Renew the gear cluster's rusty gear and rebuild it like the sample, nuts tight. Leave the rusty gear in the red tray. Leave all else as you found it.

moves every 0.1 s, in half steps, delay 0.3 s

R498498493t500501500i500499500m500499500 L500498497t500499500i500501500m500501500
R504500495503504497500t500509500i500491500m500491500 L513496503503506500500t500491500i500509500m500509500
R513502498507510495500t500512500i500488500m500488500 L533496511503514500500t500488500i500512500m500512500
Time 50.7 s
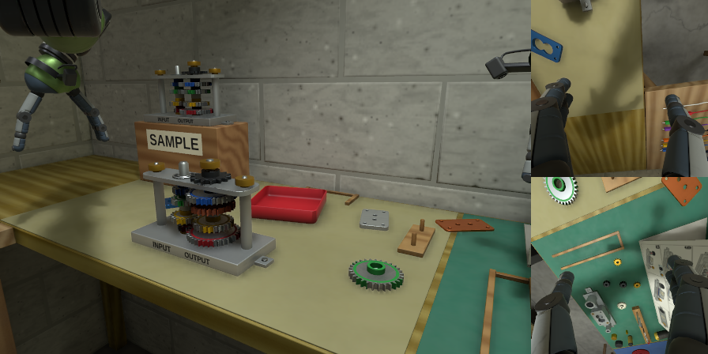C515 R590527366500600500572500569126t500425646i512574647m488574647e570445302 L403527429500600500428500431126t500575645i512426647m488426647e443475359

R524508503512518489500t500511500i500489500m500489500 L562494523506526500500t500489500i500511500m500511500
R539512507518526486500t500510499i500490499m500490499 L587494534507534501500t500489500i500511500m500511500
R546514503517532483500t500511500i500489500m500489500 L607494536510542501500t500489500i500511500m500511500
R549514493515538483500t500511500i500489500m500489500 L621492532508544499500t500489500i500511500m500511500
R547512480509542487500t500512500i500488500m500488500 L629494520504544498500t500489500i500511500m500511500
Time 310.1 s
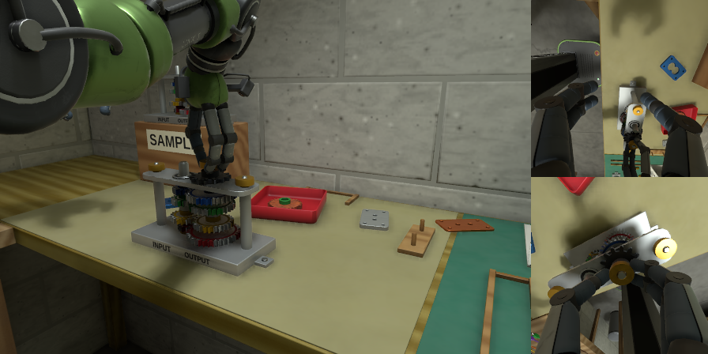C515 R477533398500600499561499421024t500480644i512522646m488521646e458495305 L421512416500600500557500582059t500539646i512462647m488462647e349492353

R500498497502504501500
R500498497502508501500
R500498497502512501500
R500498497501514498500
R500498497501516498500t500525488i500477491m500479492
R500498497500518500500
R498498499500518500500t500527487i500476491m500477492
R497498497500518500500t500530484i500473489m500474489
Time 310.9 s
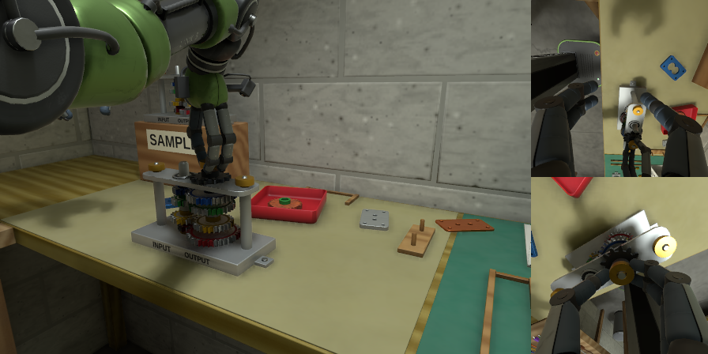C515 R477533398500600500555500417024t500480644i512522646m488521646e458495304 L421512416500600500557500582059t500539646i512462647m488462647e349492353

R497498497502518501500t500532482i500472488m500472488
R497498497502518501500i500472488
R497498497500516500500
R497498497500512500500
R497498497500508500500
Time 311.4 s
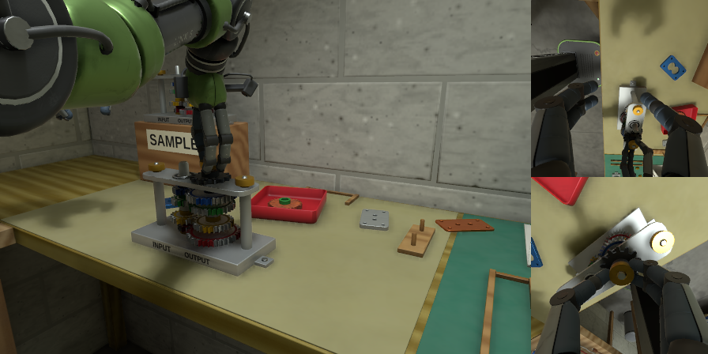C515 R478533398500600500545500411023t500481644i512521646m488521646e457494303 L422512416500600500557500582059t500539646i512462647m488462647e349492353

hold
hold
hold
R497498497502506501500
R497498497502510501500
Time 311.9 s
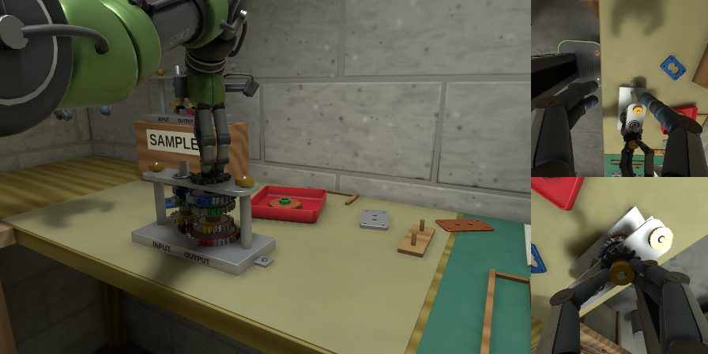C515 R478533398500600500539499408023t500481644i512521646m488521646e457494302 L421512416500600500557500582059t500539646i512462647m488462647e349492353

R497498497500514500500
R497498497500518500500
R497498497500520500500
R497498497502522501500
R497498497502520501500
R497498497500516500500
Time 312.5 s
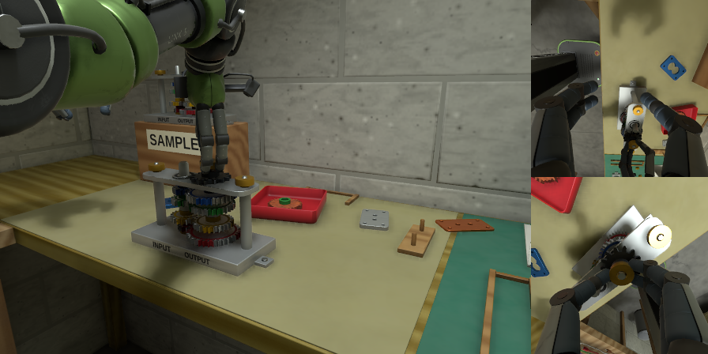C515 R478533398500600500534499406023t500481644i512521646m488521646e457494301 L421512416500600500557500582059t500539646i512462647m488462647e349492353

hold
R495498496500508500500
hold
hold
hold
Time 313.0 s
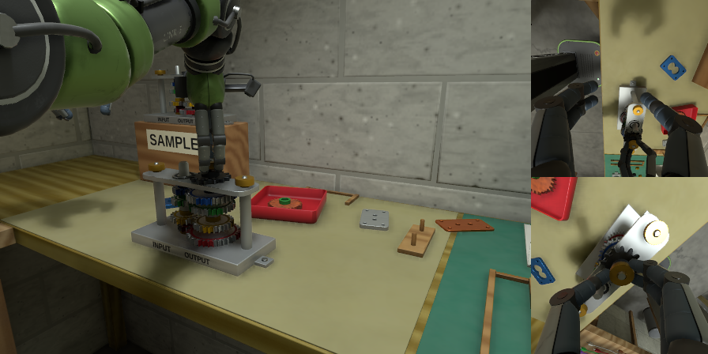C515 R478533398500600500524499403023t500481644i512520646m488521646e457494300 L422512416500600500557500582059t500539646i512462647m488462647e349492353

R498498499500500500500
hold
hold
hold
R498498499500500500500
Rt500531483m500471486
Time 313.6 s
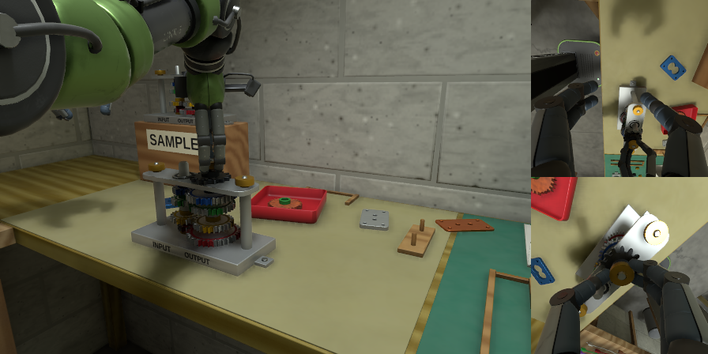C515 R478532398501600499525499403023t500481644i512521646m488522646e457494301 L421512416500600500557500582059t500539646i512462647m488462647e349492353

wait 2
Rt500523490i500480493m500479492
Rt500507498i500494499m500493499
Rt500499500i500501500m500501500
Rt500498500i500502500m500502500
Rt500497500i500503500m500503500
Rt500496500i500504500m500503500
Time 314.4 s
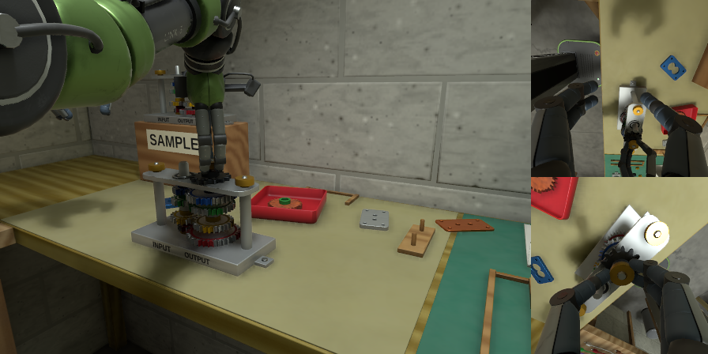C515 R478532398501600499526499403025t500480644i512521646m488523647e457494301 L421512416500600500557500582059t500539646i512462647m488462647e349492353

Rt500492501i500506500m500506500
Ri500506500m500505500
Ri500504500m500503500
Rt500497501
R500494497500502500500t500494500i500504500m500504500
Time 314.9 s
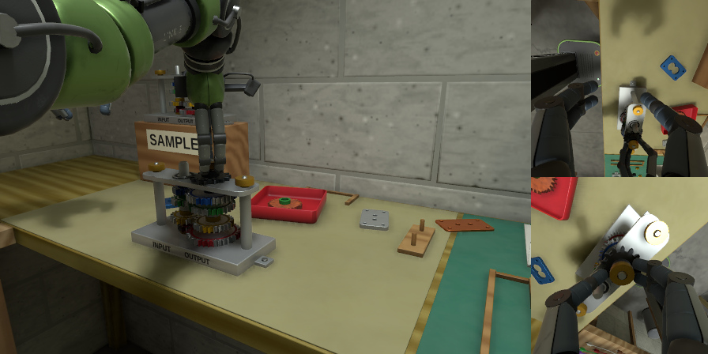C515 R478532398501600499525499403037t500473645i512527647m488528647e457494301 L421512416500600500557500582059t500539646i512462647m488462647e349492353

R498476496502506501500t500491500i500508500m500508500
R501456490502508501500t500492500
R518444468
R539444444
R562452421
R574458407m500501500
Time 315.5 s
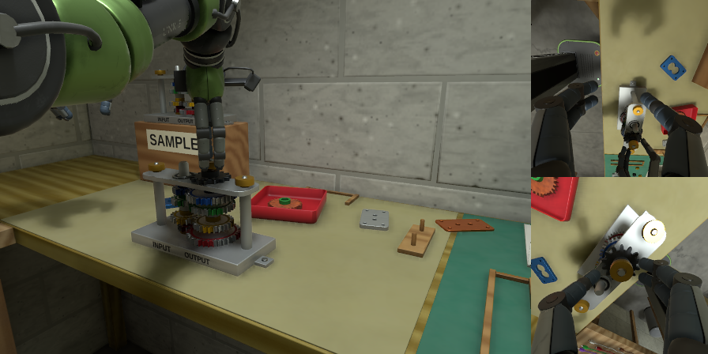C515 R478529398500600500522500403056t500463645i512536647m488535647e457494301 L421512416500600500557500582059t500539646i512462647m488462647e349492353

R579462399
R579464399
R579466399498502499500
R573468405
R563472420
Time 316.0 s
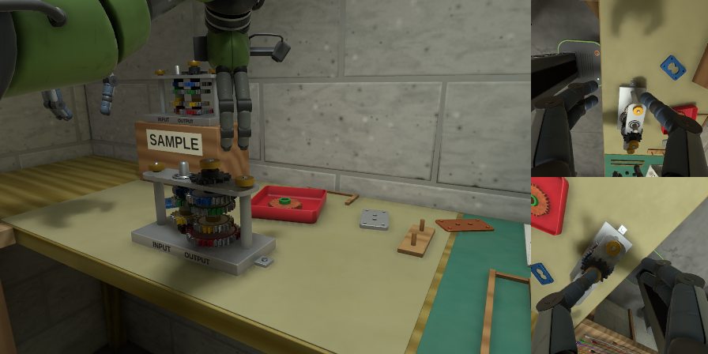C515 R490519383500600501521501402059t500461645i512538647m488538647e452494296 L421512416500600500557500582059t500539646i512462647m488462647e349492353

R546478439
R527486463
R513494482
hold
hold
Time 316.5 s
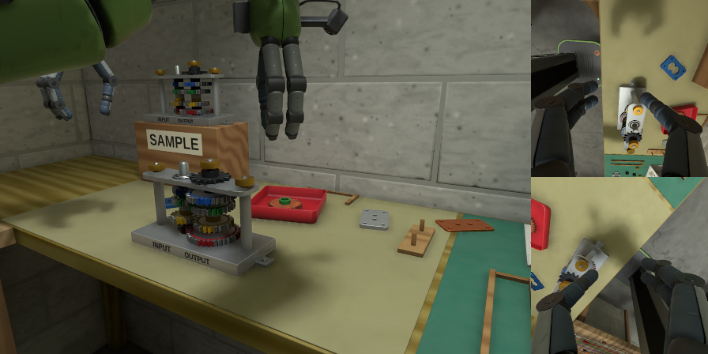C515 R504513364500600501520501402060t500461645i512538647m488538647e448493297 L421512416500600500557500582059t500539646i512462647m488462647e349492353

hold
hold
hold
hold
hold
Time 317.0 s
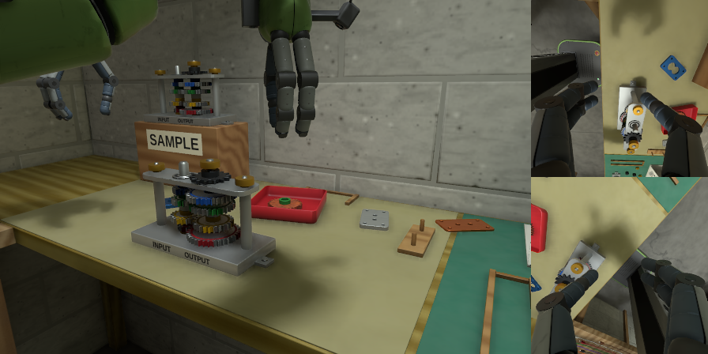C515 R506512362500600500520500402060t500461645i512538647m488538647e448494298 L421512416500600500557500582059t500539646i512462647m488462647e349492353

hold
hold
hold
hold
hold
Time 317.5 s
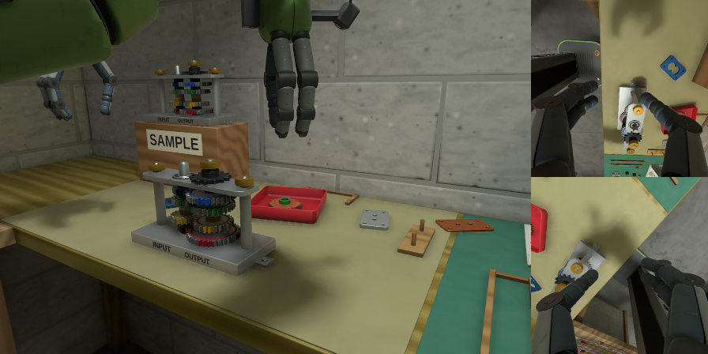C515 R506512362500600500520500402060t500461645i512538647m488538647e448494298 L421512416500600500557500582059t500539646i512462647m488462647e349492353

done
